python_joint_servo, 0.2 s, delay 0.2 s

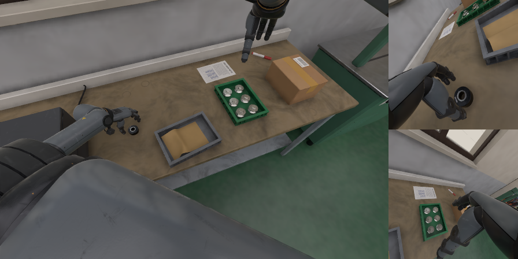R joints 93 36 -63 84 -117 87 -115, 583 64 1265, 0 0 -100, 100 0 0, 96, tips 17 -13 122, 29 106 123, 6 107 125, -18 107 121. L joints -32 51 3 106 59 -36 -15, 377 485 867, 1 0 -100, -98 18 -1, 72, tips 17 -2 124, 28 -90 125, 6 -91 125, -17 -91 121. Torso joints 807. Camera 112 28 1546, 47 21 -86, 41 -91 0
right.servo_j([1.615, 0.633, -1.094, 1.467, -2.045, 1.522, -2.008])
right.gripper.move(0.096)
right.move_thumb(0.017, -0.013, 0.122)
right.move_index(0.029, 0.106, 0.123)
right.move_middle(0.006, 0.107, 0.125)
right.move_ring(-0.018, 0.107, 0.121)
left.servo_j([-0.554, 0.891, 0.058, 1.849, 1.031, -0.623, -0.265])
left.gripper.move(0.072)
left.move_thumb(0.017, -0.002, 0.124)
left.move_index(0.028, -0.090, 0.125)
left.move_middle(0.006, -0.091, 0.125)
left.move_ring(-0.017, -0.091, 0.121)
torso.move(0.807)

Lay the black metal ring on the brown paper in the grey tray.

right.servo_j([1.615, 0.634, -1.094, 1.469, -2.044, 1.522, -2.007])
right.move_index(0.029, 0.106, 0.124)
left.servo_j([-0.506, 0.860, 0.000, 1.769, 1.024, -0.583, -0.303])
left.move_ring(-0.016, -0.091, 0.121)
